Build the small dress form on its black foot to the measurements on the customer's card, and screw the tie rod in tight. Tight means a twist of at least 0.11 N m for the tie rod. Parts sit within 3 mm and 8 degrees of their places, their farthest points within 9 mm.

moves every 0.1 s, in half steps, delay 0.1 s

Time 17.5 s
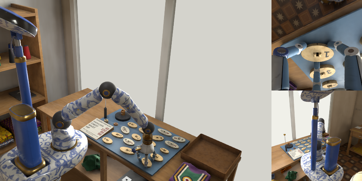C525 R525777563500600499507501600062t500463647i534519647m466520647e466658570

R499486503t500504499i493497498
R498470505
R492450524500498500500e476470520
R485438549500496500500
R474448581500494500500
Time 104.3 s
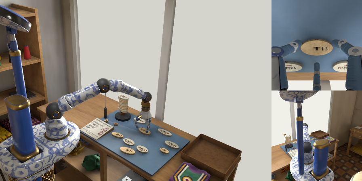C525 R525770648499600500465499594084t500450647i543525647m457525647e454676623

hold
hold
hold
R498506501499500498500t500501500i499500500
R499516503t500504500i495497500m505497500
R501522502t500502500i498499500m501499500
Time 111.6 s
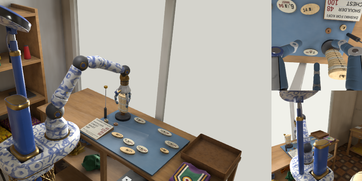C525 R487729660500600500458500591083t500451646i543525647m457525647e420639621

R513554390500490500500
R511554391500490500500
R511556391498492501500
R511556391497492499500
R513554390499492498500
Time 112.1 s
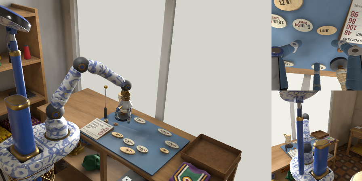C525 R490744630500600500451499587083t500451646i543525647m457525647e423638611

R511554391500492500500
R511556391498494501500
R512556392497494499500
R510558404499494498500
R508558422500496500500
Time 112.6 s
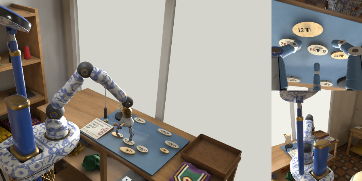C525 R494759601500600500445500584083t500451646i543525647m457525647e432642601

R505548451
R503534480
R500516496
hold
R500500500
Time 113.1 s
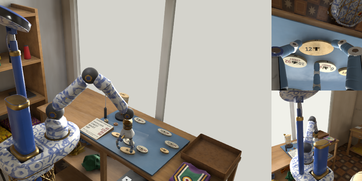C525 R495770590500600501444499583083t500451646i543525647m457525647e439648595

hold
Rt500502501i498499500m502499500
R500506500t500504501i495497500m505497500
R500516500497500499500t500501500i499499500m502499500
R501522502
R501526502t500499500
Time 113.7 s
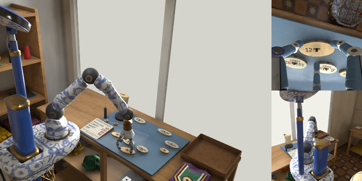C525 R495771590500600500444500583077t500453647i540523647m460523647e439648595

R500524500
R500520500m499500500
hold
R500502500
hold
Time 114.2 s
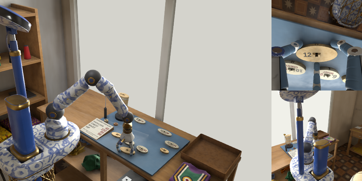C525 R495777590500600499444501583079t500452647i541524647m459523647e442651595

R500500500
Rt500503500i498499500m503499500
Rt500508500i493496500m507496500
Rt500512500i490494500m510494500
Rt500511500i490494500m510494500
Rt500500499i495497500m500499500
Rt500503499i497499499m505497499
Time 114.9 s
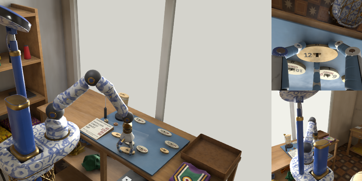C525 R495777590500600499444501583065t500461647i536520647m465521647e442651595

Rt500506498i493497498m509494497
hold
R500498500
R500484500t500506499
R500466504i493498499
R499438524
R497418548500502500500e457460532
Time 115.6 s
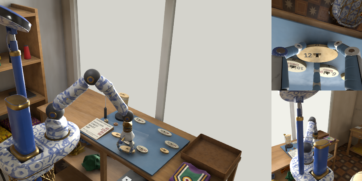C525 R495773590500600499444501583063t500462646i535519646m465520646e440649596

R495416577501506502500e455462543
R496424600501506502500
R497432613501506502500
R495436615500508500500
R494440616502510499500
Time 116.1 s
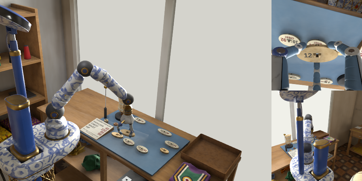C525 R494753611500600499447501585063t500462646i534519646m465520646e429641606

R494440618503510501500i493499499m508494498
R496440617503508501500
R496440617500508500500
R494440618500510500500
R494440616503510501500
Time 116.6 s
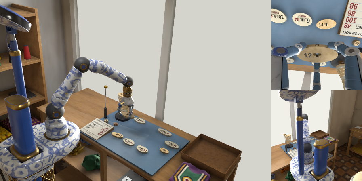C525 R493737642500600499454501589063t500462646i534520646m464520646e423639616

R495440614503508501500
R496442617502508499500
R496448622502508499500
R495456620503506501500
R495474615503506501500
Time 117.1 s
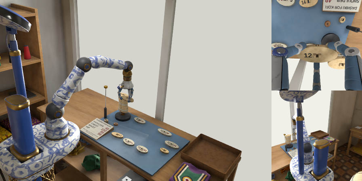C525 R491721674500600500462500593063t500462646i534520646m464520646e424644629

R496492607
R499510575500502500500
R501518540
R501514514
hold
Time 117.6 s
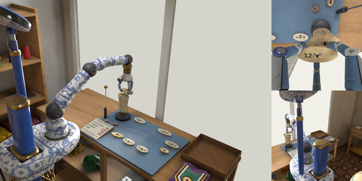C525 R490720697499600499465500594063t500462646i534520646m464520646e430657642

R500500500502500499500
hold
hold
R491502499
R480504499
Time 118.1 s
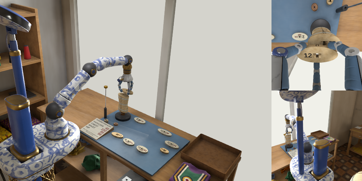C525 R490720698500600500465500594063t500462646i534520646m464520646e430657642

R469508497
R464512497500498500500
R474516499
R489520500t500505499i494499499m509494498
R500520500
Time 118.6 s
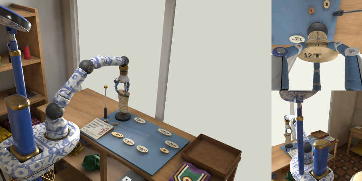C525 R483723697500600500464500593063t500462646i534520646m464520646e425652640

R500514500
hold
R500502500
hold
hold
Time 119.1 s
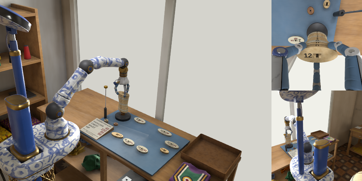C525 R483726697500600500464500593063t500462646i534520646m464520646e425652640

Rt500503499i495500499m507496499
R500498500t500501500i498500500m502499500
Rt500499500i501500500m499500500
Rt500499500i501501500m499500500
Rt500498500i502501500m499501500
Rt500497500i502502500m498501500
R500496500t500493500i505503500m495503500
R499492498t500491500i507503500m494504500
R499480498m497502500
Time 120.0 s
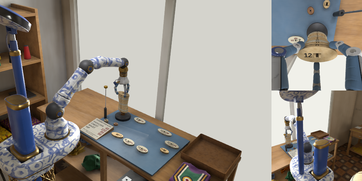C525 R483726697500600500464500593074t500456646i538523647m460523647e425652640

R502462499
R511436502t500499500
R519420505500502500500
R524432506
R522456507
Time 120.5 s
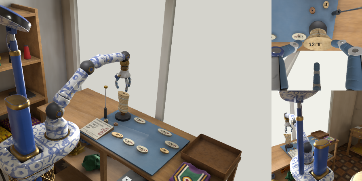C525 R486711698500600501465499594082t500451646i542524647m457524647e426653641

R514480503
hold
hold
hold
B500499500
B499494500
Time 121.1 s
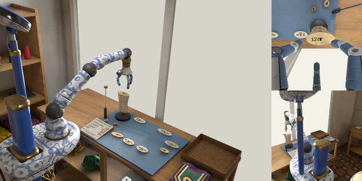C525 R488707699500600500465500594082t500451646i542524647m457524647e430658643

R500500500 B498485500
B497474500
B497464500
B496456500
B495451500
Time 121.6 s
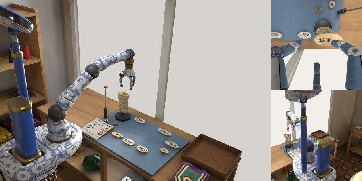C525 R495707692500600500465500594082t500451646i542524647m457524647e437658636

B494449500
B495450499
B495455499
B496461500
B497470500
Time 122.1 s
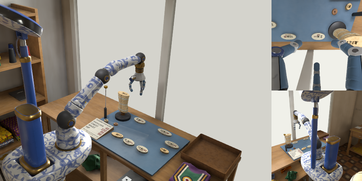C525 R514708672500600500465499594082t500451646i542524647m457524647e455658617

B498480500
B499491500
B500493500
B500485500
B500472500
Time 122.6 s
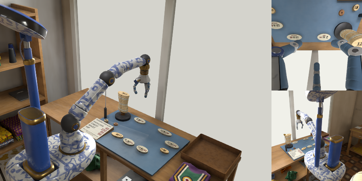C525 R520707666500600500465500594082t500451646i542524647m457524647e462658610

R506498493500500500500 B500461500
B501454500
B501449501
B501447501
R500500500 B500449500
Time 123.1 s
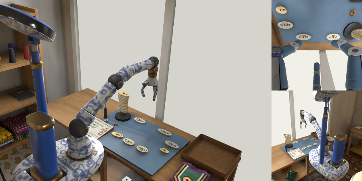C525 R536707652500600500465500594082t500451646i542524647m457524647e478658597

B500453500
B500461500
B501472500
B500484500
hold
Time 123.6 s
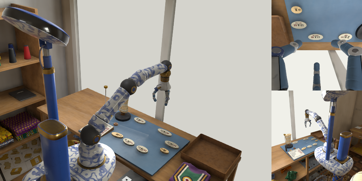C525 R554707638500600500465500594082t500451646i542524647m457524647e495658582

hold
hold
hold
hold
hold
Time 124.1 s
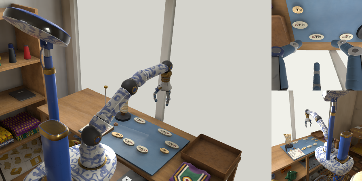C525 R554707637500600500465500594082t500451646i542524647m457524647e496658582

R500500500
hold
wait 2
R501512502
R504528505
R507554508
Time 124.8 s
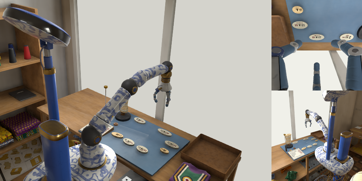C525 R555709637500600500465500594082t500451646i542524647m457524647e496658582

R511578511
R514598514
R517608517
R517614517
R515614518
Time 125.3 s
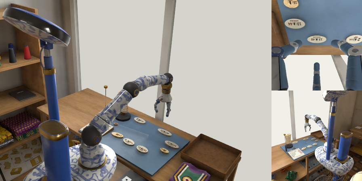C525 R558733641500600500465500594082t500451646i542524647m457524647e499663584

R515616518
R515612518
R515604516
R511590513
R507564508
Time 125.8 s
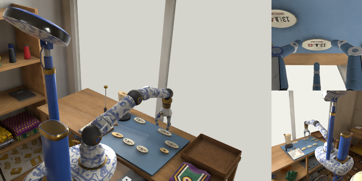C525 R561763645500600500465500594082t500451646i542524647m457524647e504678590

R504538505
R503516501
hold
hold
hold
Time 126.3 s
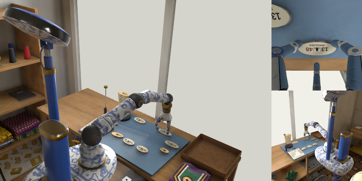C525 R562770646500600500465500594082t500451646i542524647m457524647e506684591

hold
R501508502t500503500i497499500m502499500
R501516502i496498500m504498500
R501522502t500507499i492495499m508495499
R501524502t500501500i499499500m501499500
R500524500
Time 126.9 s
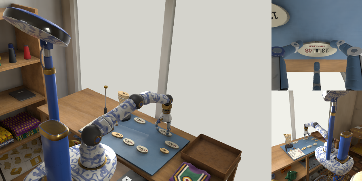C525 R562773646500600500465500594074t500454646i539522646m461522647e506686592

R500520500
R500512500
hold
hold
Ri501501500
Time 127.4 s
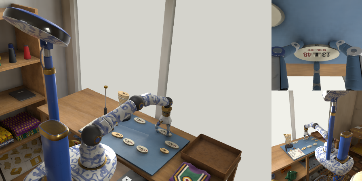C525 R562777646500600500465500594075t500454646i539522646m460523647e507688592

Rt500503500i498499500m503499500
Rt500508500i493496500m508496500
Rt500512500i490494500m511494500
Rt500511500i490494500m510494500
Rt500502499i496498499m504498499
Rt500503498i493497498m508495497
R500498500m508494497
R500486500t500504499i494499498
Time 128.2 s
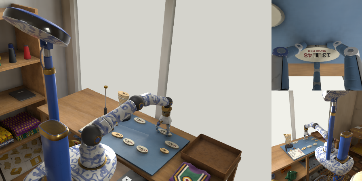C525 R562777646500600500465500594061t500462646i533518647m466520647e507688592

R497468499
R492442501i495500499m508496498
R486416501
R475396503
R465388503498500501500
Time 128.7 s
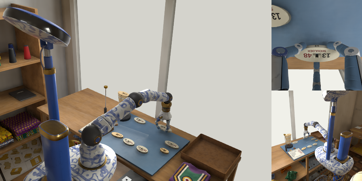C525 R561766646500600500465500594060t500462646i533518646m466519647e505681591

R458384503
R455386505
R452386504
R453390505
R457398504
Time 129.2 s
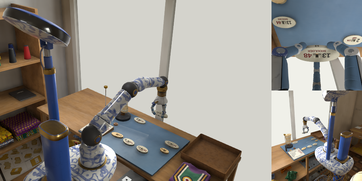C525 R550736648501600500465500594060t500462646i533518646m466519647e496663587

R461410504
R473436502
R484460502i494500499m508494498
R492482501
hold
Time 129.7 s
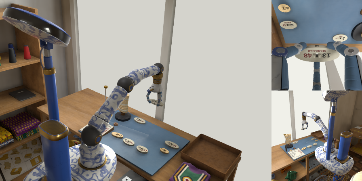C525 R542715649500600500465500594060t500462646i533518646m466519647e490656586

R500500500
hold
hold
B500505500
B500514500
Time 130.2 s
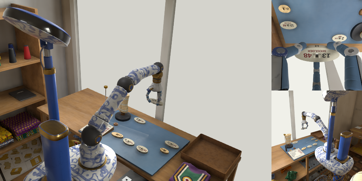C525 R541715649500600500465500594060t500462646i533519646m466519647e490657586

B501525500
B501534500
B501541500
B501546501
B501549501
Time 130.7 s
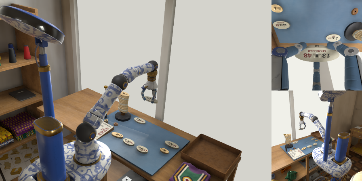C525 R531715658500600500465500594060t500462646i533519646m466519647e479657595

B501551500
B501551500
B501548500
B501542501
B501535500
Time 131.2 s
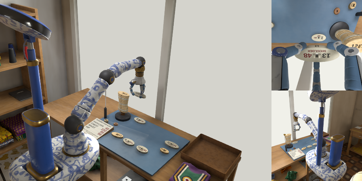C525 R511715676500600499465501594060t500462646i533519646m466519647e459657612

B501526500
B501517500
B500509500
B502510500
B504520500
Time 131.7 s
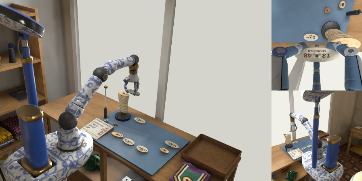C525 R501715684500600499465501594060t500462646i533519646m466519647e450657621

B507533500
Ri495500500m508496498 B508538500
B507534500
B505521500
hold
